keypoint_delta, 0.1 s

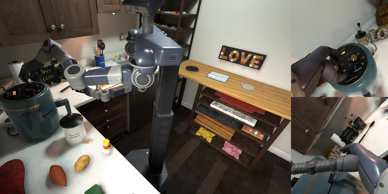R -485 579 900, -92 -1 -38, -38 0 92, 96, tips 104 -19 73, 21 106 124, 4 106 125, -12 107 122, -28 104 102. L -639 444 784, -19 98 0, 82 16 54, 43, tips 14 -17 123, 26 -76 127, 5 -75 126, -10 -40 65, -22 -40 57. Base. Camera 818, 3 56 83, 100 -5 0

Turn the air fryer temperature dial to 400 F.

R500500500t500500500i500500500l500500500 L497494492512501507507503488t500503500i498497499m501495500r500500501l500500501 B500500500
